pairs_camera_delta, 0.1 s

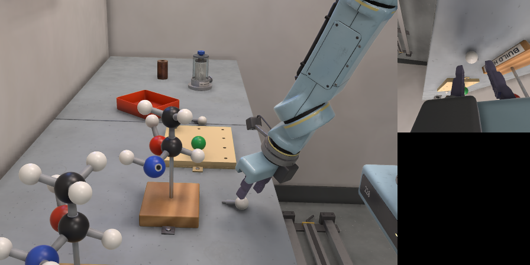R 114 106 878, -33 73 59, -76 17 -63, 37. Base. Camera 475, 3 -93 -37

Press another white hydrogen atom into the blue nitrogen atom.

position x=-8 y=+13 z=+12 | base forward=+0 left=+0 turn_left=+0.0
